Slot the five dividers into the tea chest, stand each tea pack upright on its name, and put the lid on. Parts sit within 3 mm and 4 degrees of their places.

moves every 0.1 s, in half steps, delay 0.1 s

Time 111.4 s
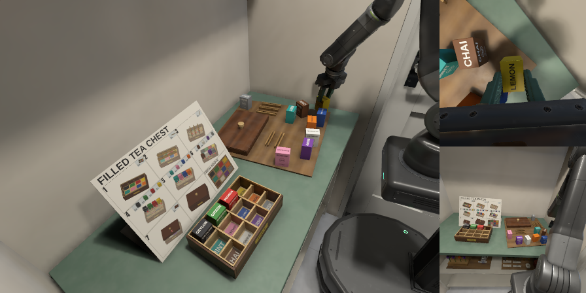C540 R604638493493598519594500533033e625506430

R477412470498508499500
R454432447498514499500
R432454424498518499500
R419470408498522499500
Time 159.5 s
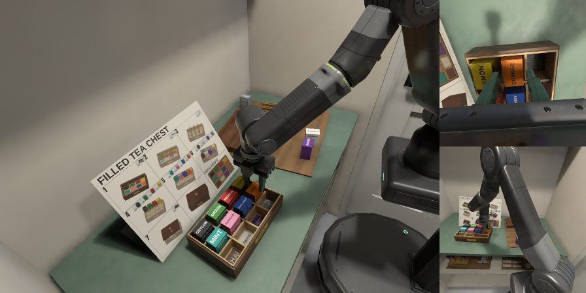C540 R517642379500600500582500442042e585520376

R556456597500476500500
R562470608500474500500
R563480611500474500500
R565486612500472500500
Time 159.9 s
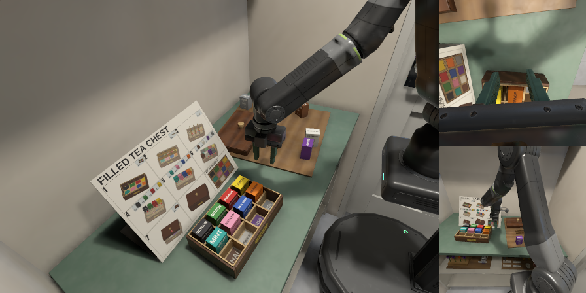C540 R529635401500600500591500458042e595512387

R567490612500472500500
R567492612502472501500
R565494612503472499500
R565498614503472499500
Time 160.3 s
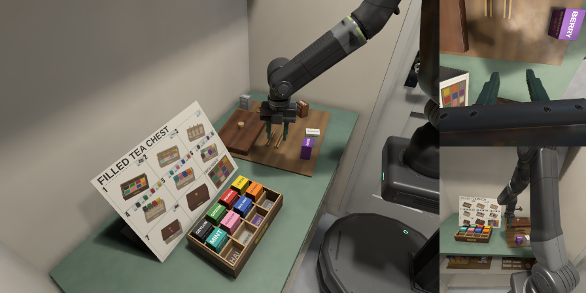C540 R543633425500600500598500478042e602508398

R563500613502474501500
R565502612500474500500
R565502612501472498500
R565504614503472499500
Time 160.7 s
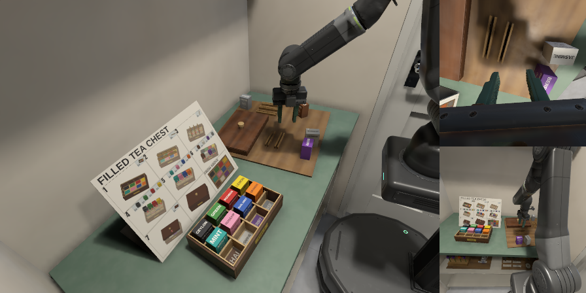C540 R557634449499600499600501498042e607507410

R563506613503472499500
R563510613503472499500
R563512611503472499500
R565514612502474501500
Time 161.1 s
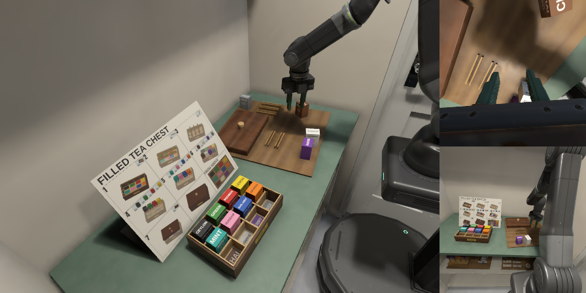C540 R570636473500600500598500519042e610510423

R562518608500474500500
R558524603501474498500
R542526575503480499500
R526524546503490499500
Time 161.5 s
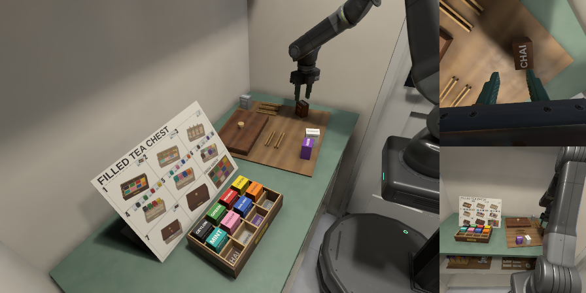C540 R582641493500600499593501536042e612515437

R512514519503496499500
hold
R501500498
R501500498500500500500
hold
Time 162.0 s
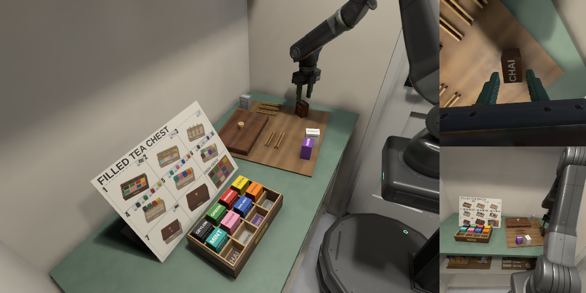C540 R583643496500600500593500538042e611516439

R501498498
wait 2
R500498496
R498498493
hold
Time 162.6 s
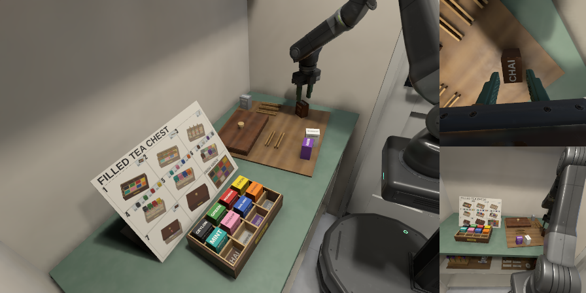C540 R583643496500600500592500538042e611516439

hold
hold
R502512501500502500509
R502524501
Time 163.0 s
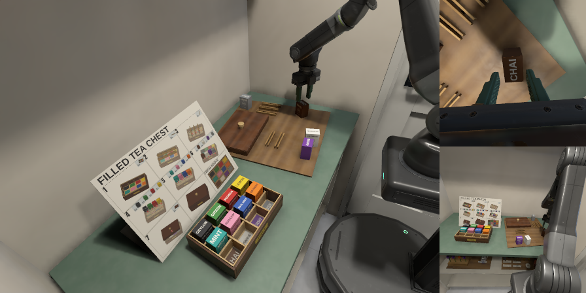C540 R583644496500600500593500538042e611517439

R502530501
R501526498
R501516496
hold
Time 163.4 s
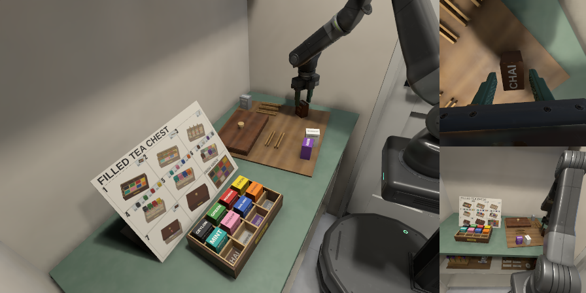C540 R583649496500600500593500537051e608520442

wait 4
R501498498500500500460
R501498498500500500460
R501498498500500500460
R501498498502500501460
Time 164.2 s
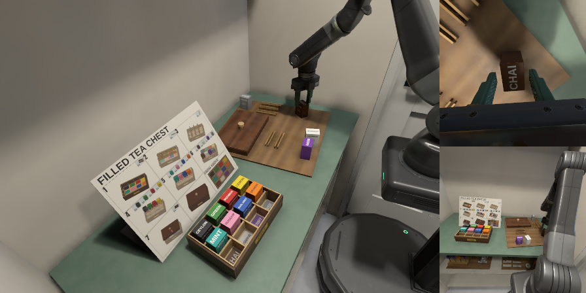C540 R583649496500600500593500537034e608520442

R501498498502500501490
R501498498500500500490
R501490498500500500490
R503474499
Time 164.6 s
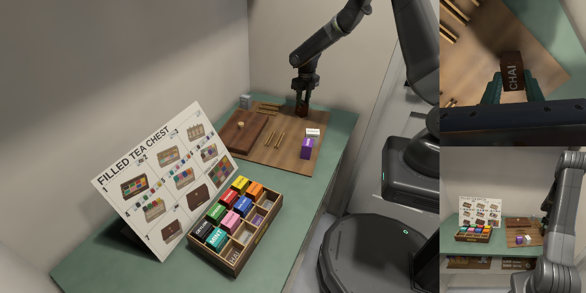C540 R583649496500600500593500537033e609519442

R503446497
R501416498
R494406487500502500500
R484414468500506500500
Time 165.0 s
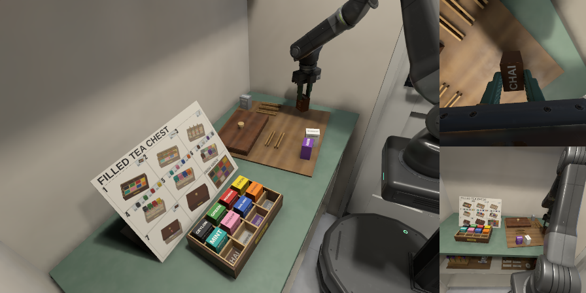C540 R583636496500600501593500537033e615512434

R471434440498510499500
R456454411498516499500
R445472390500518500500
R443480383500520500500
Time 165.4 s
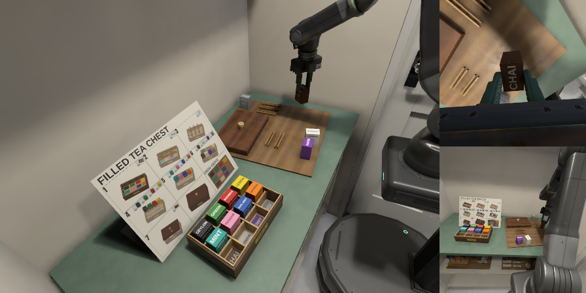C540 R576623482500600500596500528033e617506420

R443484385499520502500
R443488385499520502500
R443492385497520501500
R443494385497520501500
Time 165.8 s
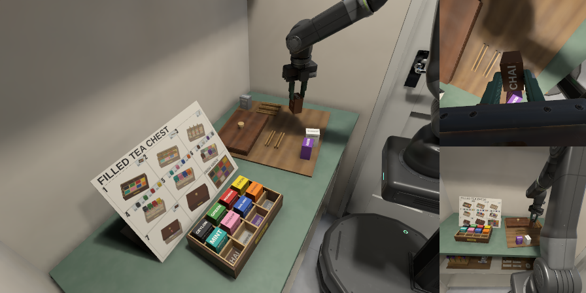C540 R563620457500600501599500514033e617503408

R441494384497520501500
R441496384499520502500
R441498384499520502500
R441498384498520499500
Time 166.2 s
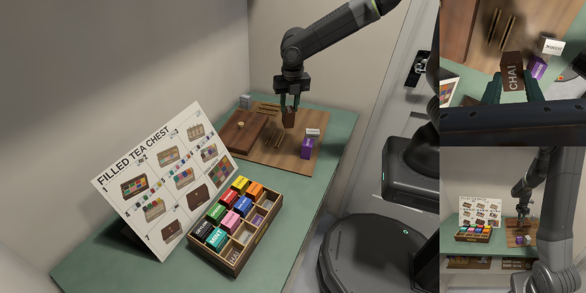C540 R550620432500600501600500499033e614502398

R441500384498520499500
R442502387499520502500
R442502387499520502500
R443502385497520501500
